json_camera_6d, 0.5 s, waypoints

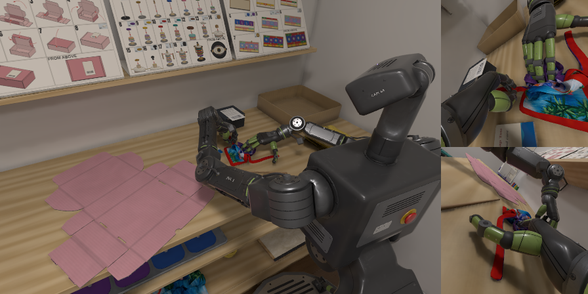R 163 41 1236, -40 79 46, -89 -24 -38, 80, tips 112 26 67, 21 116 120, 4 125 121, -13 114 119, -29 102 103. L 35 -12 1257, 2 79 62, -65 48 -59, 9, tips 20 -62 114, 21 -87 125, 4 -84 124, -10 -38 58, -21 -38 55. Base. Camera 1466, 2 -82 -57
{"right": {"position": [0.163, 0.041, 1.236], "rotation": [0.189, 0.567, -0.802, -0.895, -0.237, -0.379], "gripper": 0.080, "thumb": [0.112, 0.026, 0.067], "index": [0.021, 0.116, 0.120], "middle": [0.004, 0.125, 0.121], "ring": [-0.013, 0.114, 0.119], "little": [-0.029, 0.102, 0.103]}, "left": {"position": [0.035, -0.012, 1.257], "rotation": [0.761, 0.389, -0.519, -0.649, 0.478, -0.592], "gripper": 0.009, "thumb": [0.020, -0.062, 0.114], "index": [0.021, -0.087, 0.125], "middle": [0.004, -0.084, 0.124], "ring": [-0.010, -0.038, 0.058], "little": [-0.021, -0.038, 0.055]}, "base": [0.000, 0.000, 0.000]}

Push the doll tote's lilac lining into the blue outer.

{"right": {"position": [0.163, 0.043, 1.237], "rotation": [0.192, 0.567, -0.801, -0.903, -0.218, -0.370], "gripper": 0.078, "thumb": [0.113, 0.026, 0.067], "index": [0.021, 0.113, 0.121], "middle": [0.004, 0.125, 0.121], "ring": [-0.014, 0.114, 0.119], "little": [-0.028, 0.103, 0.103]}, "left": {"position": [0.065, -0.017, 1.273], "rotation": [0.760, 0.387, -0.523, -0.650, 0.466, -0.600], "gripper": 0.010, "thumb": [0.020, -0.062, 0.114], "index": [0.021, -0.087, 0.125], "middle": [0.004, -0.087, 0.125], "ring": [-0.010, -0.038, 0.059], "little": [-0.020, -0.037, 0.055]}, "base": [0.000, 0.000, -0.001]}
